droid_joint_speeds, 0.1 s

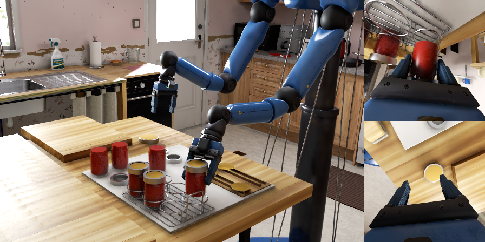R joints 2 24 97 0 -114 89, 582 -236 146, 12 -1 -99, 99 -2 12, 77. L joints 6 34 61 -25 -54 35, 767 361 111, 60 40 -69, -56 83 0, 66. Torso joints 835. Base. Camera 1396 1382 669, -47 -83 -30, -87 49 1

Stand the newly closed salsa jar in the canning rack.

[-0.01, 0.01, -0.01, 0.00, 0.00, 0.01, 0.18, 0.01, 0.03, -0.08, -0.01, 0.05, 0.02, 0.46, 0.000, 0.000, 0.000, 0.00]
